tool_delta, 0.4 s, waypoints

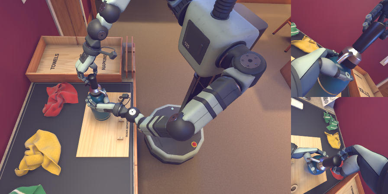R -191 586 479, 11 99 7, -79 13 -60, 23, tips 9 20 104, 20 59 105, 4 52 104, -8 36 47. L -189 708 477, -52 3 85, 85 -3 52, 65, tips 14 0 106, 19 -72 106, 5 -83 106, -10 -88 103. Base. Camera 1701, 5 83 55, 100 -6 0

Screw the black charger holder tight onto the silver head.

R502501501500500500506t502496500i500505500m500506500r500500501 L492501501500499500485t494485501i500501500m500511500r500508502 B500500500
